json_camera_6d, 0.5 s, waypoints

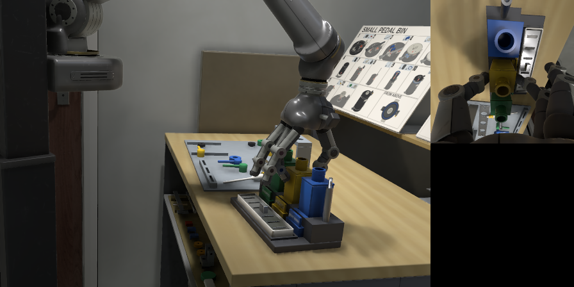R 189 64 1020, -10 97 23, -95 -3 -30, 49, tips 0 -37 175, 30 95 176, 0 35 177, -30 95 176. Base. Camera 1234, 6 -97 -24
{"arm": {"position": [0.189, 0.064, 1.020], "rotation": [0.281, 0.245, -0.928, -0.955, -0.025, -0.296], "gripper": 0.049, "thumb": [0.000, -0.037, 0.175], "index": [0.030, 0.095, 0.176], "middle": [0.000, 0.035, 0.177], "ring": [-0.030, 0.095, 0.176]}, "base": [0.000, 0.000, 0.000]}

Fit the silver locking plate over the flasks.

{"arm": {"position": [0.190, 0.054, 1.017], "rotation": [0.281, 0.245, -0.928, -0.955, -0.025, -0.296], "gripper": 0.059, "thumb": [0.000, -0.042, 0.176], "index": [0.030, 0.123, 0.159], "middle": [0.000, 0.040, 0.178], "ring": [-0.030, 0.123, 0.159]}, "base": [0.000, 0.000, 0.000]}
